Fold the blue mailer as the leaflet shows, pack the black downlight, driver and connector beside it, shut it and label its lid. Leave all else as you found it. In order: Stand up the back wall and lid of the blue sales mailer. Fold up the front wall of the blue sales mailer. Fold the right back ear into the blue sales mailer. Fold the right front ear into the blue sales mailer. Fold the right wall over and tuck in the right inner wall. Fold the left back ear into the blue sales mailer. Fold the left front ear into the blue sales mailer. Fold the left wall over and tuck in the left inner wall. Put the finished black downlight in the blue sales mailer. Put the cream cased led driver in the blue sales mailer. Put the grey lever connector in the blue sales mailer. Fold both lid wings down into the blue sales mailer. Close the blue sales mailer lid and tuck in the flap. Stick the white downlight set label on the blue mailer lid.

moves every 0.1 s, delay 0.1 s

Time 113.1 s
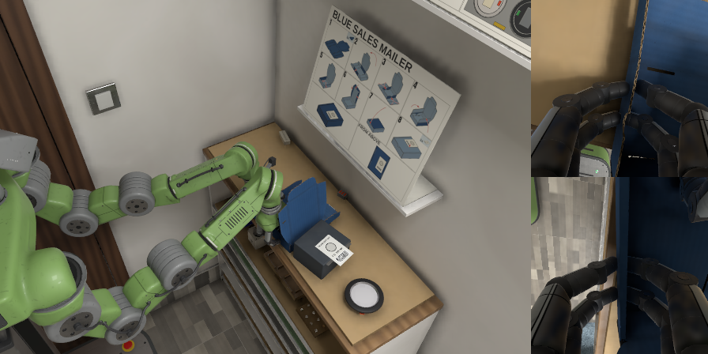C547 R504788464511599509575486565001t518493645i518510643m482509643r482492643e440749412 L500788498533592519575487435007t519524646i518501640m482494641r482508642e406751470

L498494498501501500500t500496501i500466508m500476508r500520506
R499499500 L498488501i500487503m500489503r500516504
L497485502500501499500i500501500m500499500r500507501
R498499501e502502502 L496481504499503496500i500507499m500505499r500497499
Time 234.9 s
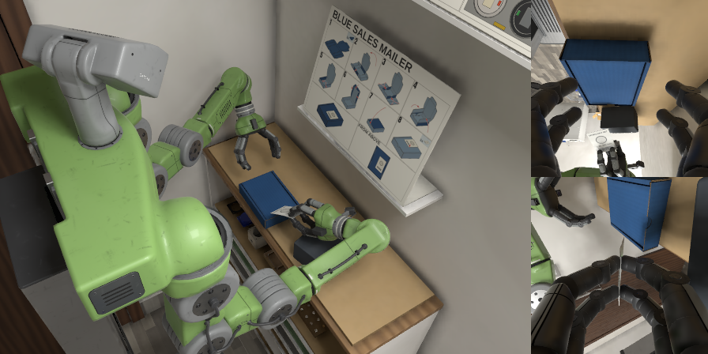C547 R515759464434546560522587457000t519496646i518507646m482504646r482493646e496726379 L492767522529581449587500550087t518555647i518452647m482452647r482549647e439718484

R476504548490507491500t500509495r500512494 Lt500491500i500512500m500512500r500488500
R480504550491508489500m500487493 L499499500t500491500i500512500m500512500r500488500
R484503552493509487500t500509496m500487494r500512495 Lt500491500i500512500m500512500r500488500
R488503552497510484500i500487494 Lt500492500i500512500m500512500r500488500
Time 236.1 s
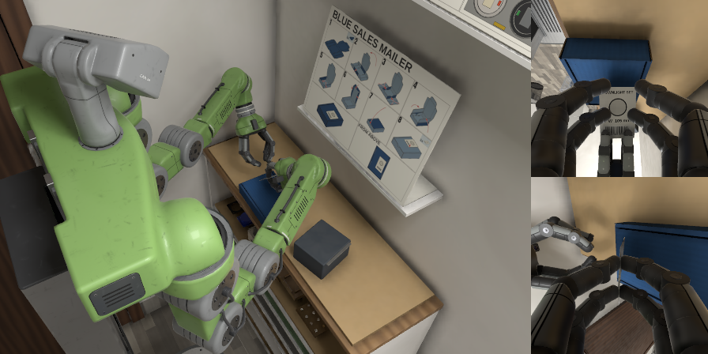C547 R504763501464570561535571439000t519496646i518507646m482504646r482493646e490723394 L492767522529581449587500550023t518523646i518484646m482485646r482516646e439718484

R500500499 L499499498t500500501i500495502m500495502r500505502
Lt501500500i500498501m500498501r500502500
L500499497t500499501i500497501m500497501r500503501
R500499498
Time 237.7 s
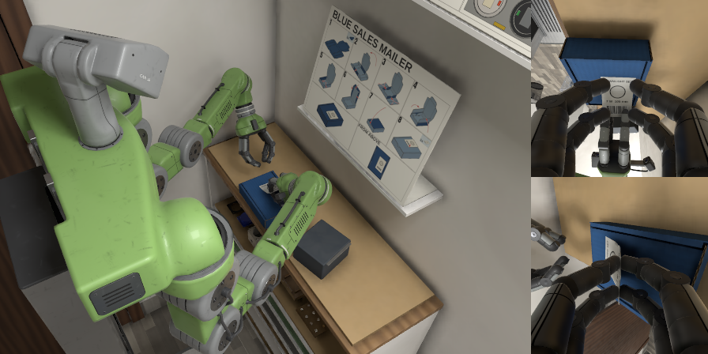C547 R506775496465571562541570442000t519496646i518507646m482504646r482493646e489728389 L492767522529581449587500550020t518518647i518482647m482482647r482518647e439718484

hold
R500500498
hold
hold
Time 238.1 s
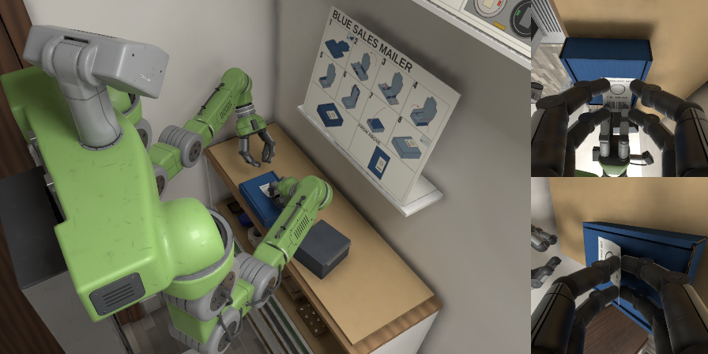C547 R506776495465571562541570442000t519496646i518507646m482504646r482493646e489729389 L492767522529581449587500550020t518518647i518482647m482482647r482518647e439718484

hold
hold
hold
R499498498
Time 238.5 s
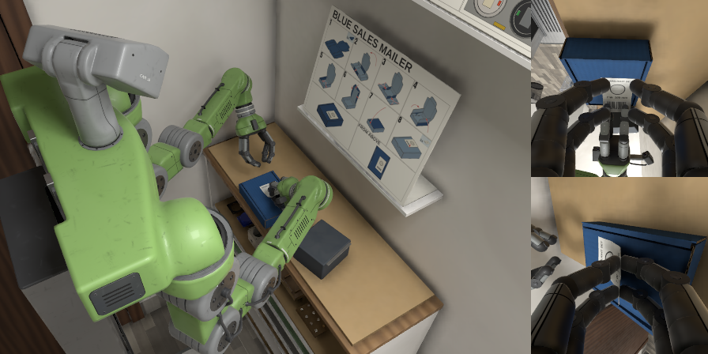C547 R506776495465571562541570442000t519496646i518507646m482504646r482493646e489729389 L492767522529581449587500550020t518518647i518482647m482482647r482518647e439718484

hold
R499499499
hold
L501500497498500499500
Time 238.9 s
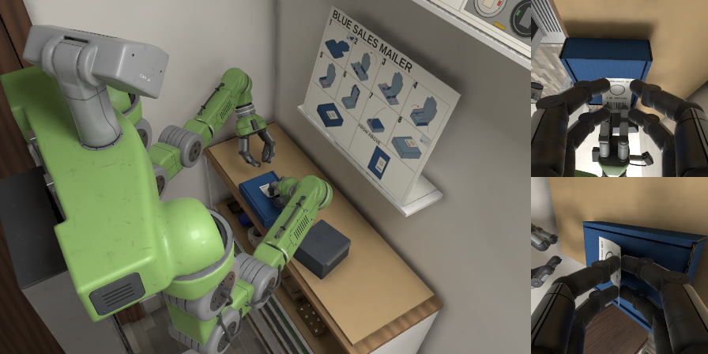C547 R506776495465571562541570442000t519496646i518507646m482504646r482493646e489729389 L492767522529581449587500550020t518518647i518482647m482482647r482518647e439718484

R500499499e501501501 L506507486489500494500e501498506
R501499500500499500500e503502503 L512515475480500489500e501502509
R502499501 L513520473478500487500e503506511
R502499501500499500500e503500503 L512518478481499489500e503511510
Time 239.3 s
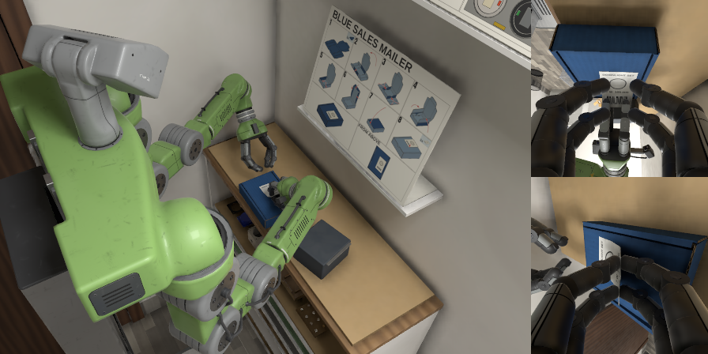C547 R506776495465571561541570442000t519496646i518507646m482504646r482493646e489730390 L496771515537567435587500549020t518518647i518482647m482482647r482518647e440719487

Re502498503 L508515484487499492500e502507506
L504513488492500495500
L502507493496500497500
hold
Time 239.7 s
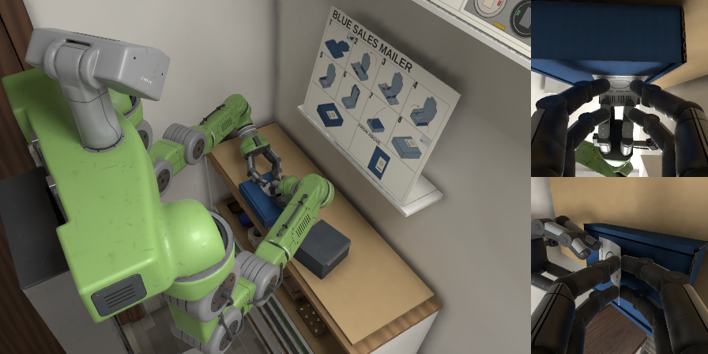C547 R507776496465571561541570442000t519496646i518507646m482504647r482493646e490729390 L499777510543551425587500550020t518518647i518482646m482482647r482518647e441721489

Re501499501 Le500507499
Li500499501
hold
hold
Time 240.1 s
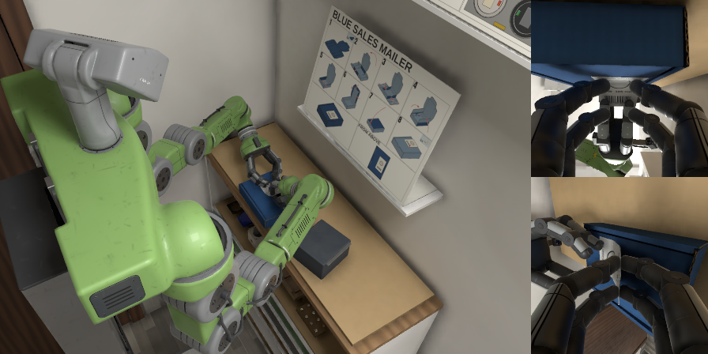C547 R507776496465571561541570442000t519495646i518507646m482504647r482493646e490729390 L499777510543550425587500550019t518518647i518482646m482482647r482518647e441722490

R499499499 L500503495497500499500t501501499
R499499500 L501503493495500497500i500499502
L502504492493500496500t501501500
R499499500 L502504492493500496500
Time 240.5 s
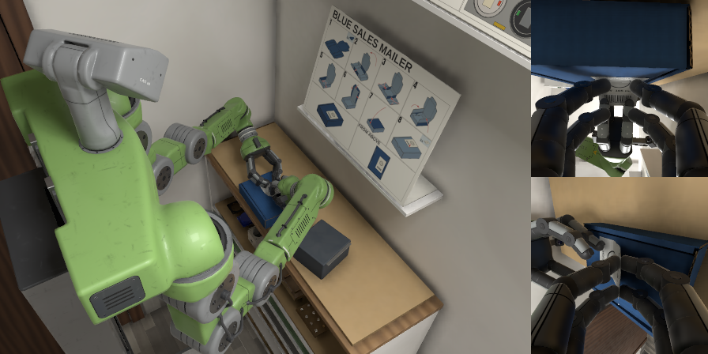C547 R507776496465571561541570442000t519496646i518507646m482505647r482493646e490729391 L500777509545545423587500550019t519518646i518483646m482482647r482518647e442722492

R499500501 L502504493493500496500i500497502
R499500501 L502503492493500497500
Lt500501501i500496502
L500503495498500499500i500496501
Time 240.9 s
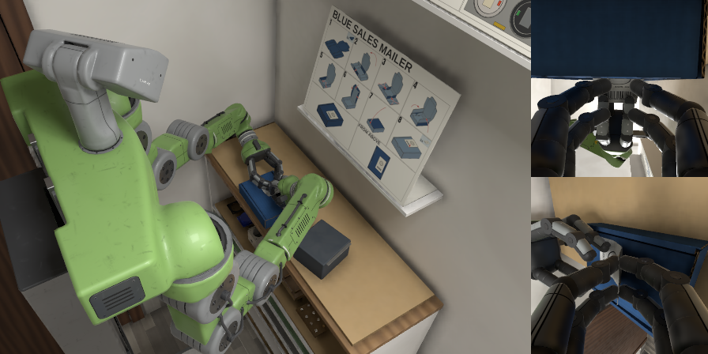C547 R506776496465571561541570442000t519495646i518507646m482505647r482493646e490729391 L501777507547535419587500550019t519518646i518483647m482482647r482518647e443721495

Li500496501
Li500496501
Rt500507497i501490496m501491496r501509496
Rt500502499i500497499m500497499r500503499 Li500495501
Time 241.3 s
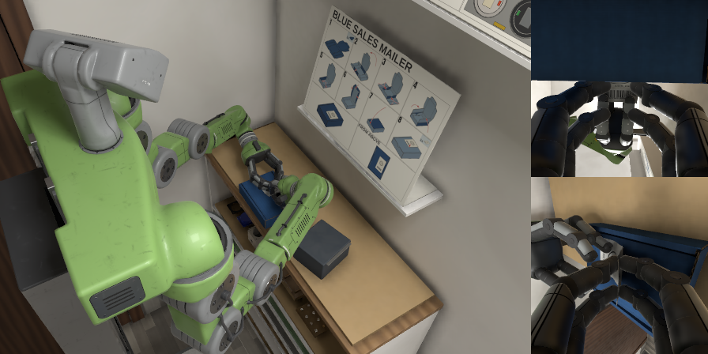C547 R506776496465571561541570442000t519495647i518507646m482505647r482493646e490729391 L501777507547534419587500550019t518518647i518483646m482482647r482518647e443721495

Rt500499500i500501500m500501500r500499500 L499504496
Rt500499500i500501500m500501500r500499500 Lt500501500
Rt500498500i500502500m500502500r500498500
Rt500498500i500503500m500502500r500498500 Li500495502
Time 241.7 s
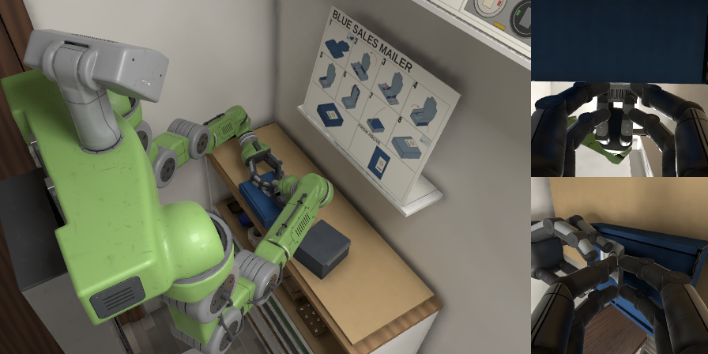C547 R506776496465571561541570442000t519494647i518508646m482506647r482491647e490729391 L501777507548534419586499550019t518518647i518483646m482482647r482518647e443721495

Rt500494500i500506500m500507500r500495500
Rt500492500i500510500m500508500r500493500
Ri500510500r500495500
Ri500508500r500498500 Li500495503
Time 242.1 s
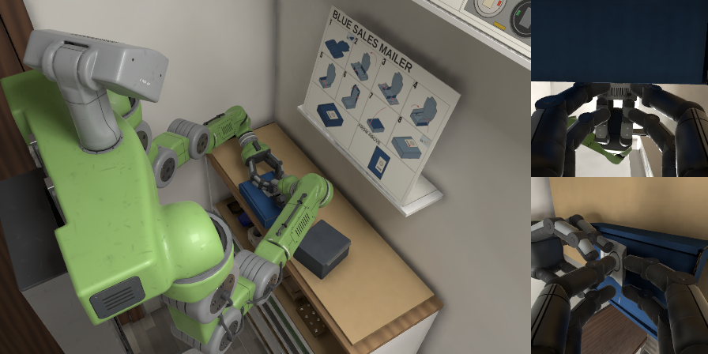C547 R506776496465571561541570442013t519487647i518515646m482513647r482486647e490729391 L501777507548533419586500550020t518518646i518483646m482482647r482518647e443721495

Ri500505500
Li500494503
R500499499i500501500
Ri500499501
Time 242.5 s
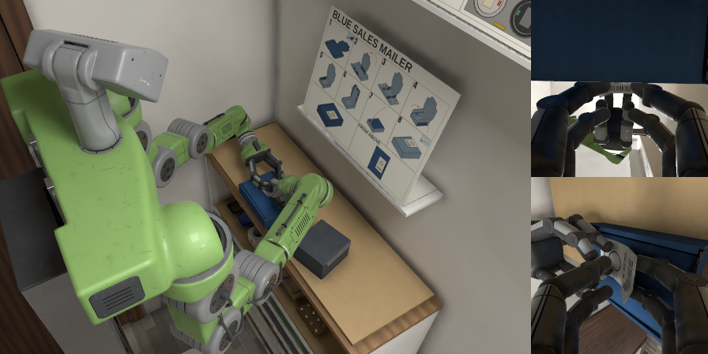C547 R506776496465571561541570442021t519485647i518522646m482515647r482484647e490729391 L501777507548533419586500550020t518518647i518483647m482482647r482518647e443721495

R501499497
R502499495i500498500
R503499495i500497500 Li500493502
R503499495i500497499
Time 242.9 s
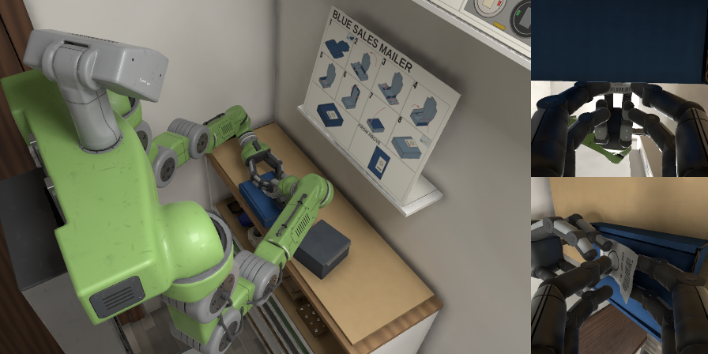C547 R506776496465571561541570442020t519485647i518520647m482515647r482484647e490729391 L501777507547533419586500550020t518518647i518483647m482482647r482518647e443721495

R504499494
R503498494
Lt501500501
R503498497
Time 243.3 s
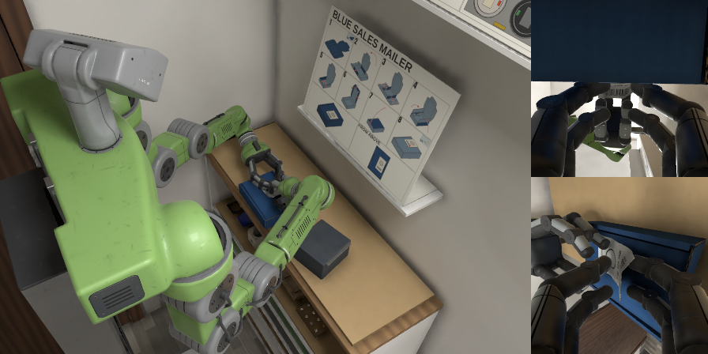C547 R507776494464571561541571443016t519485647i518517647m482515647r482484647e490729390 L501777507548533419586500550020t518518647i518483647m482482647r482518647e443721495

Li500493502
hold
hold
hold
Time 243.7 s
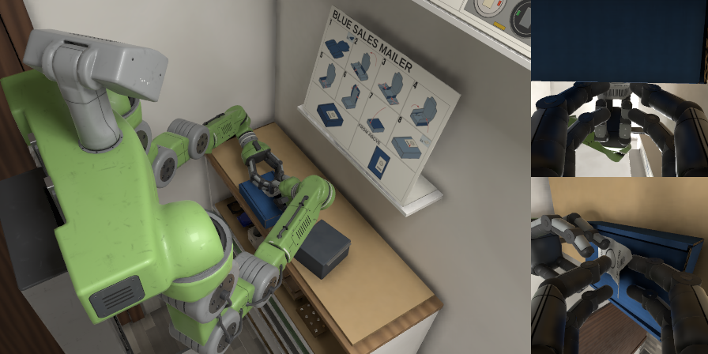C547 R507776494464571561541571442016t519485647i518516647m482515647r482484647e490729390 L501777507548533419586499550020t519518647i518482647m482482647r482518647e443721495

Ri500502500 Lt500501500
R501500497i500499500
R501500496
R502499496i500498500
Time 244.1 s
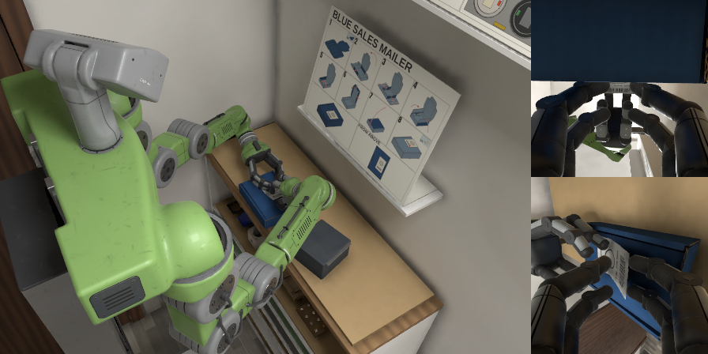C547 R508776494465571561541570442017t519485647i518517646m482515647r482484647e490729389 L501777507548534419586499550020t518518647i518482647m482482647r482518647e443721495

R502499496
Lt501501500i500493502
hold
hold
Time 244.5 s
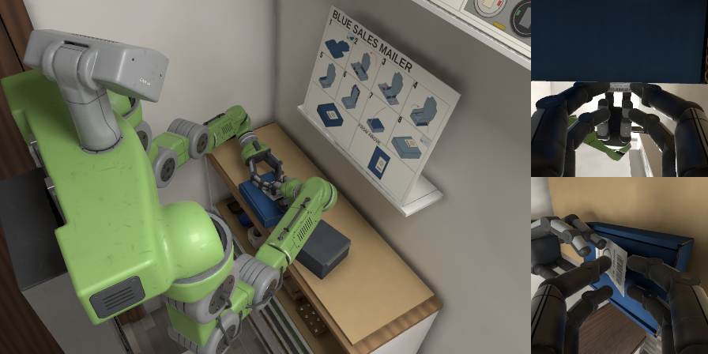C547 R508776493465571561541570442015t519485647i518516646m482515647r482484647e490729389 L501777507548534419586499550020t518518647i518482647m482482647r482518647e443721495

R502496494 Lt500501500
R505491489 L499504495501500501500
R508487484 L501503491504500503500e497511485
R510485482500501501500 L504503487508501505500i500493502e496516476
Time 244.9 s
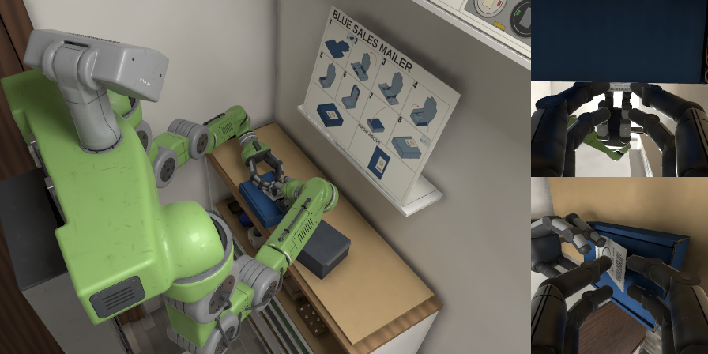C547 R509774491465571561541570442015t519485647i518516646m482515647r482484647e490729387 L501777507548534419586499550020t518518647i518482646m482482647r482518647e443721495

R511483480e502499491 L506503483509501506500e497515473
R511482479499501502500 L506503483509500505500t501500500
R512482477498502503500 L506504483507500505500
R513482478498504503500 L506504483506500504500
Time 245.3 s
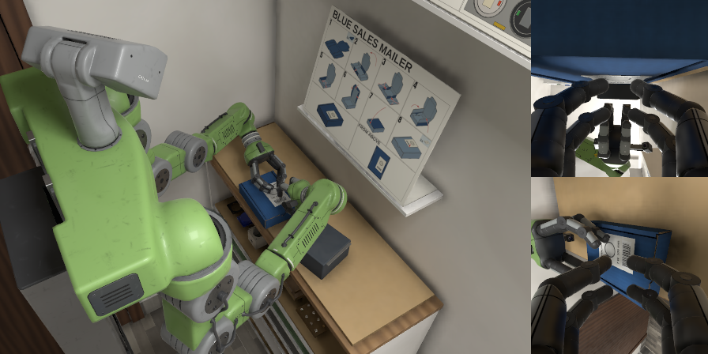C547 R514767482465571561539571441015t519485647i518516646m482515647r482484647e490728382 L503777503544548424586499550022t519518646i518480646m482482647r482518647e441727483

R508488486 L506504484506500503500i500495502
R503495494 L505504484505500503500i500496502
L505505484504500503500i500497502
L505504485504500503500i500497502
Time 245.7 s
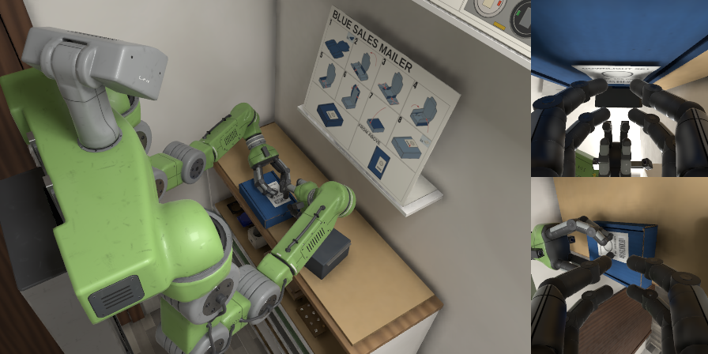C547 R517762477465571561536571439015t519485647i518516646m482515647r482484647e490727380 L506777498542556428586500550022t519518646i518480647m482482647r482518647e441729477

L506504484504500503500i500498502
L506505484504500502500t500501501i500498502
hold
L501505493501500501500i500498502
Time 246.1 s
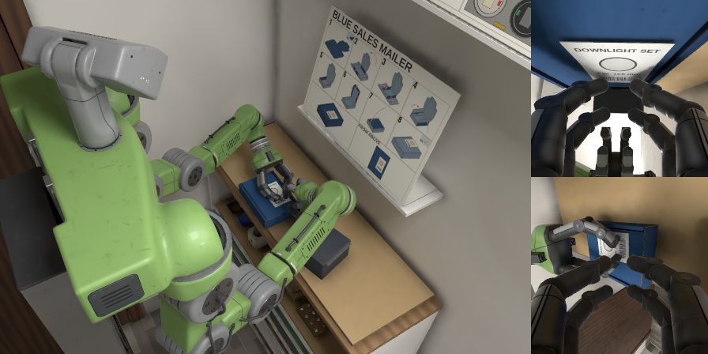C547 R517762478465571561536571439015t519485647i518516646m482515647r482484647e490727380 L508777494540561431586500550021t519518646i518481647m482482647r482518647e440730473

hold
Lt500501500
Li500498501
hold
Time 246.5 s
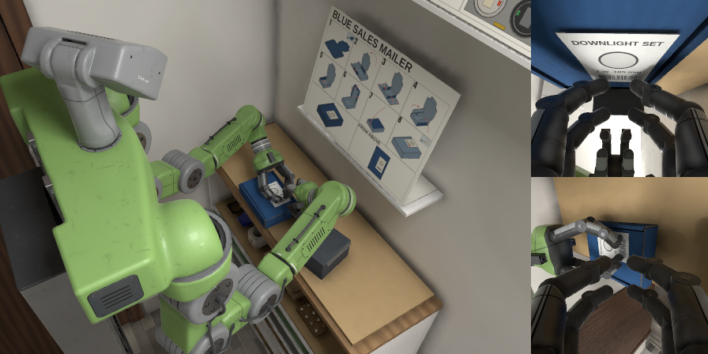C547 R517762478465571561536571439015t519485647i518516646m482515647r482484647e490727380 L509777493540562432586500550021t519518646i518481647m482482647r482518647e440730473

R501500499
hold
R501500499 Lt500501500
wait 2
Rt500495500i500505500m500505500r500495500 L496494502501501501500t500507501i500492502m500494500r500506500
Rt500489500i500511500m500511500r500489500 L492483509503501501500t500515501i500484501m500488500r500512500
Rt500485500i500515500m500515500r500485500 L488475520506500502500t500518500i500480500m500484500r500516500
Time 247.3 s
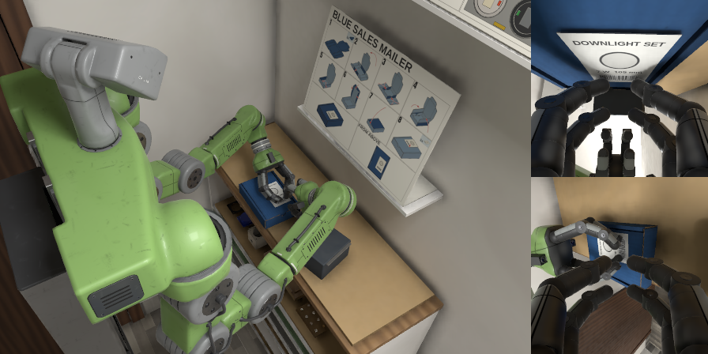C547 R517763478465571561536571439017t519484647i518516646m482516647r482484647e490727380 L508777494539562432587501550024t518520647i518480647m482481647r482519647e441730473

Rt500485500i500515500m500515500r500485500 L482474528507500504500t500515500i500484499m500483500r500517500
L478476536509500505500i500492499
L476478540510500506500t500503500
L475483544511500506500
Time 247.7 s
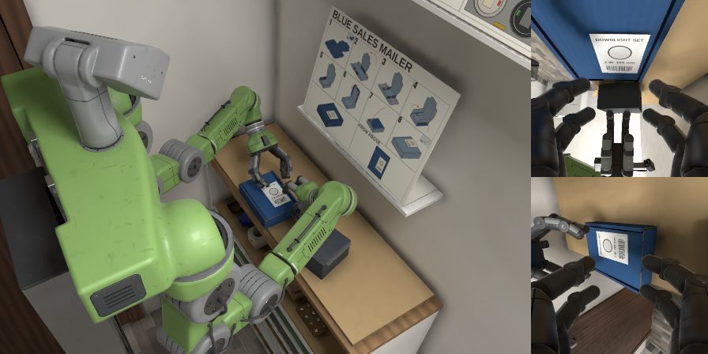C547 R517763478465571561536571439050t519466647i518533647m482532647r482467647e490727380 L502767505536570438587500550063t518539647i518460647m482463647r482537647e440723477

L476487543511500506500
L484493528508500505500
L493496510
hold
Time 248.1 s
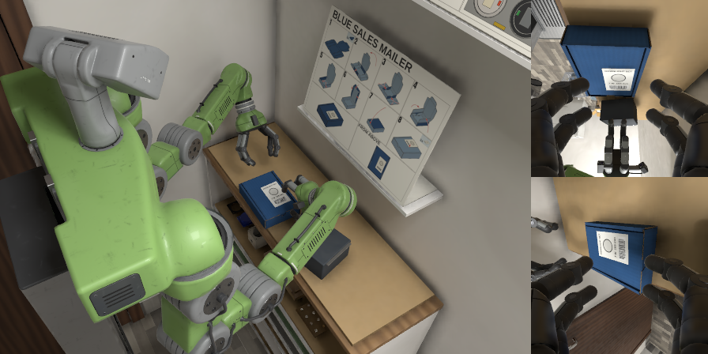C547 R517763478465571561536571439054t519465647i518534646m482534647r482466647e490727380 L492763522530581449586500550064t518540647i518460647m482461647r482540647e439715484

hold
hold
hold
hold
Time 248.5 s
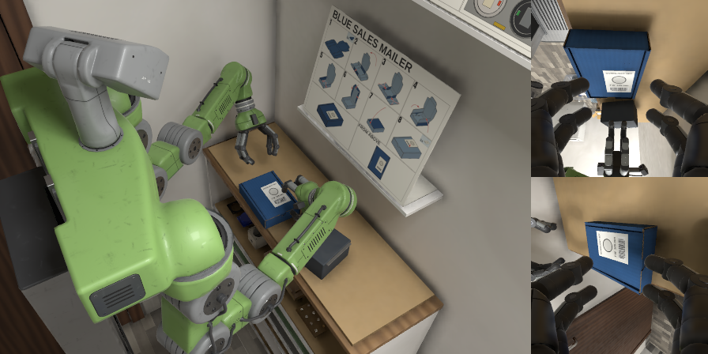C547 R517763478465571561536571439054t519465647i518534646m482534647r482466647e490727380 L492762522529581449586500550064t518540647i518460647m482461647r482540647e439715484

R499500499
hold
R499499498
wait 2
L503504492497500498500t500494500i500506500m500506500r500494500
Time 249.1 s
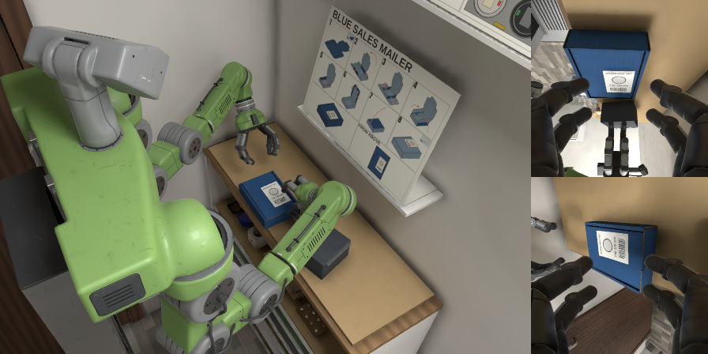C547 R517763478465571561536571439054t519465647i518534646m482534647r482466647e490727380 L492762522529581449586500550064t518540647i518460647m482461647r482540647e439715484

L506508486495500497500t500489500i500511500m500511500r500489500e501504498
Re501499501 L508511483494500496500t500488500i500512500m500512500r500488500e501502497
Re501501501 L508509484494500496500t500487500i500512500m500512500r500488500e501500498
L507510484494500497500t500488500i500513500m500512500r500488500
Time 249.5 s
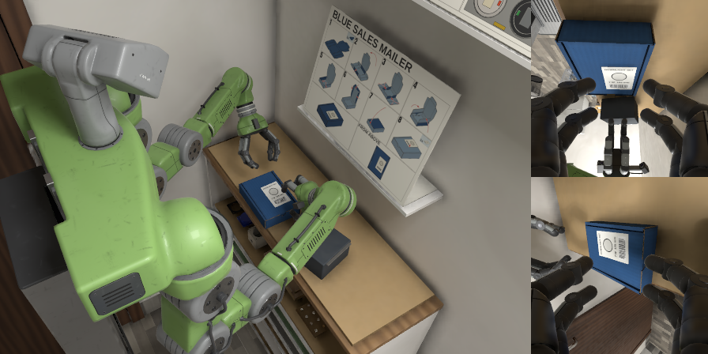C547 R517763478465571561536571439054t519465647i518534646m482534647r482466647e490727380 L494765518532577445587500550045t518530647i518469647m482469647r482531647e439716483

L507509484495500497500t500495498i500508498m500507498r500493498
L508509484495500497500t500484494i500523492m500523492r500477492
L508508484495500497500t500498500i500503500m500503500r500497500
L507508485496500497500t500493498i500509497m500509497r500491497
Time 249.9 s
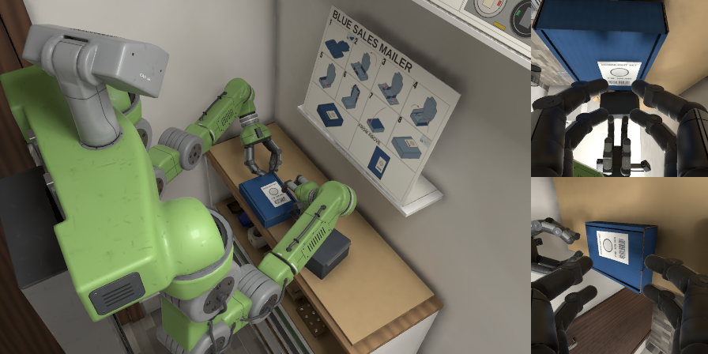C547 R517763478465571561536571439054t519465647i518534646m482534647r482466647e490727380 L498769512535571439587500550017t518517645i518484645m482483644r482517644e440718482

L506509485496500497500t500506503i500492504m500492504r500507504
L506509487496500498500
L505509489496500498500m500494503r500506503
L504508491497499498500
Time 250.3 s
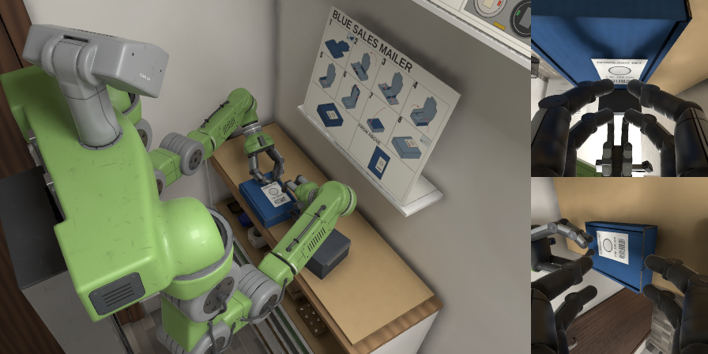C547 R517763478465571561536571439054t519465647i518534646m482534647r482466647e490727380 L501773506537565434587500549018t518517646i518483646m482483646r482516646e440722480

L502509493498500498500i500499500
L501508496499500499500
L500506498499500499500
L499504500
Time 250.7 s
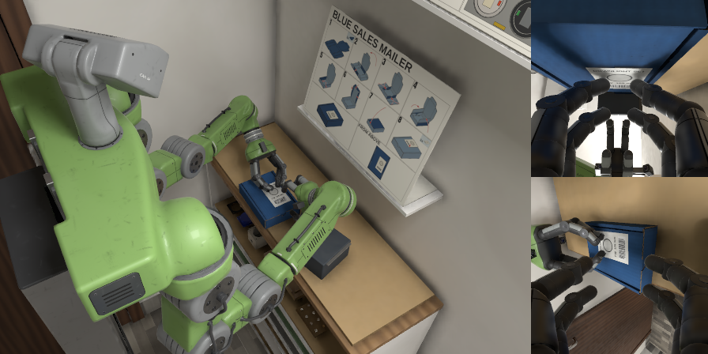C547 R517763478465571561536571439054t519465647i518534646m482534647r482466647e490727380 L502777504539562432587500550020t518518647i518482647m482482647r482517647e440724480

L497505502
L496505504i500501500
L495505505
L494505507
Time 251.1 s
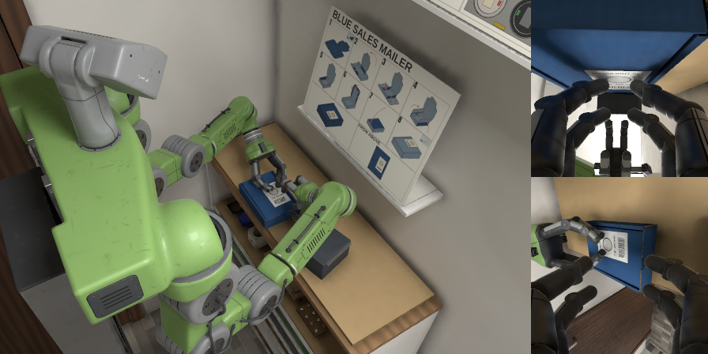C547 R517762477465571561536571439054t519465647i518534646m482534647r482466647e490727380 L502777504540561432587500550021t518518647i518481646m482482647r482517647e441724482

L493505508
L493505508i500501500
L493505507
hold
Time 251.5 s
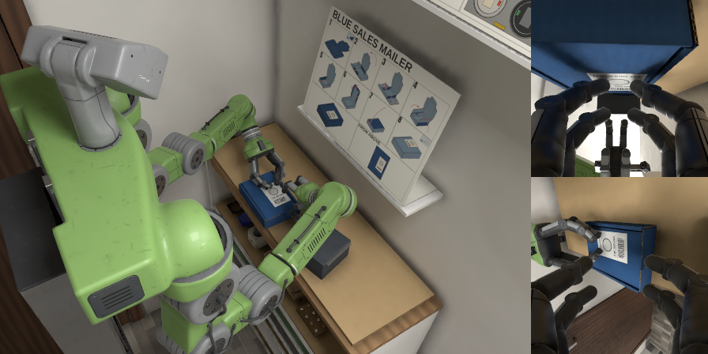C547 R517763477465571561536571439054t519465647i518534646m482534647r482466647e490727380 L501777507540561432586500550020t518518647i518482646m482482647r482517647e441723484

Li500500501
hold
Lt501500500
L497503500t501503500i500496502m500497500r500503500
L495494503502500502500t501509500i500489502m500491500r500509500
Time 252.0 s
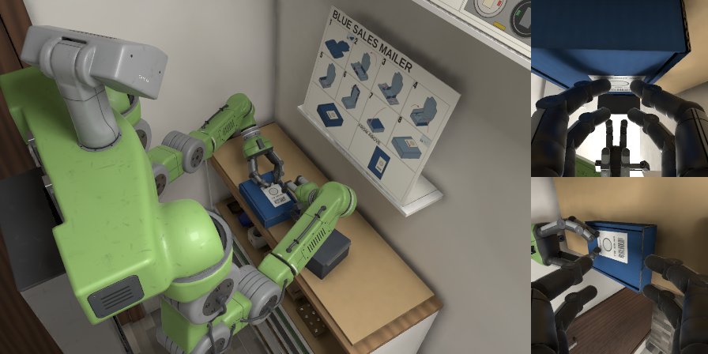C547 R517763477465571561536571439054t519465647i518534646m482534647r482466647e490727380 L500777508540561432587499550019t518518647i518483646m482482647r482518647e441723484

L493483506504500503500t501517500i500481501m500486500r500514500
L492473512508500504500t500519500i500478500m500483500r500517500
L489470517511500505500i500485499m500485500r500515500
L484471524514500508500i500493499
